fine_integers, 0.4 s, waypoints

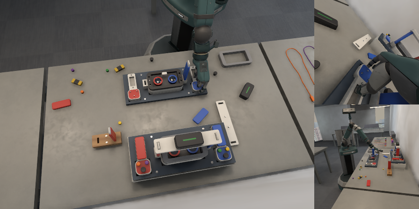R 355 454 35, 7 -3 -100, 48 88 0, 45, tips 15 6 124, 14 88 125, 6 45 63. Base. Camera 806 658 826, -27 -28 -92, -77 64 3
35533,45422,3464,7596,29737,-223,4525,1524,599,12441,1435,8757,12529,604,4491,6340,0,0,0

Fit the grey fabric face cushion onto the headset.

32890,45497,6688,7884,30062,79,7316,1510,-1376,12250,1532,10664,12331,604,4428,7104,3,0,-2
